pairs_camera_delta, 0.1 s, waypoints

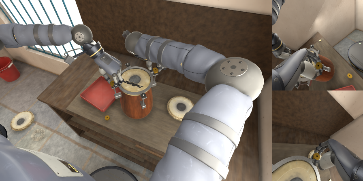R 89 -96 686, 5 60 80, 85 -44 28, 19, tips 15 30 124, 24 64 125, 6 64 125, -10 40 61, -21 40 56. L -102 -34 648, 4 59 80, -88 -36 31, 19, tips 14 -30 124, 24 -63 126, 7 -65 126, -9 -40 62, -21 -39 56. Base. Camera 789, -4 -60 -80

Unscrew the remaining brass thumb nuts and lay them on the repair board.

R: position x=+1 y=-1 z=+0 rotation rx=-1.3 ry=-17.1 rz=-22.2 grip=-14 thumb thumb_x=+1 thumb_y=+19 thumb_z=-6 index index_x=-1 index_y=-8 index_z=-2 middle middle_x=+0 middle_y=-8 middle_z=-3 ring ring_x=+0 ring_y=+0 ring_z=-3 little little_x=+0 little_y=+0 little_z=-2 | L: position x=+1 y=+0 z=+0 rotation rx=-1.1 ry=-16.4 rz=-22.6 grip=-14 thumb thumb_x=+2 thumb_y=-18 thumb_z=-5 index index_x=-2 index_y=+8 index_z=-3 middle middle_x=+0 middle_y=+8 middle_z=-3 ring ring_x=+0 ring_y=+0 ring_z=-3 little little_x=+0 little_y=+0 little_z=-3 | base forward=+1 left=+0 turn_left=+0.0
